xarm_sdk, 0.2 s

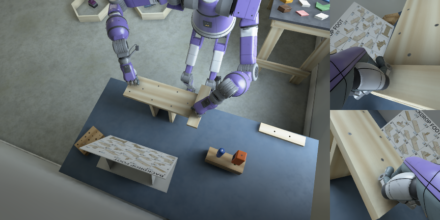R 503 -280 159, 2 0 -100, 82 58 2, 0, tips 37 81 83, 21 43 63, 6 40 63, -10 38 59. L 564 127 181, 4 -1 -100, -66 75 -3, 0, tips 37 -80 81, 21 -42 63, 5 -39 62, -10 -37 59. Base. Camera 1007 196 1194, -36 -22 -91, -37 93 -8
right.set_servo_cartesian([503.3, -280.0, 159.2, 178.9, 0.9, 125.1])
right.set_gripper_position(0)
right.move_thumb(36.8, 80.8, 82.6)
right.move_index(20.8, 43.2, 63.4)
right.move_middle(5.7, 40.2, 62.6)
right.move_ring(-10.1, 37.7, 58.8)
left.set_servo_cartesian([564.2, 127.2, 180.9, -178.2, 1.3, -138.7])
left.set_gripper_position(0)
left.move_thumb(37.1, -79.9, 80.8)
left.move_index(20.7, -41.7, 63.5)
left.move_middle(5.5, -39.0, 61.9)
left.move_ring(-10.1, -37.2, 58.8)
base.move(0.0, 0.0, 0.0)

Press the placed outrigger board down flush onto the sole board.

right.set_servo_cartesian([502.1, -281.3, 152.2, 180.6, 0.4, 125.2])
right.move_thumb(35.4, 81.6, 81.8)
right.move_index(21.0, 41.9, 63.7)
right.move_middle(5.6, 40.6, 63.0)
right.move_ring(-10.1, 37.7, 58.7)
left.set_servo_cartesian([561.6, 129.2, 169.4, -180.7, 0.3, -138.8])
left.move_thumb(35.1, -85.4, 83.4)
left.move_index(21.0, -41.6, 63.6)
left.move_middle(5.4, -40.8, 64.0)
left.move_ring(-10.1, -37.3, 58.7)
base.move(-0.1, 0.0, 0.0)
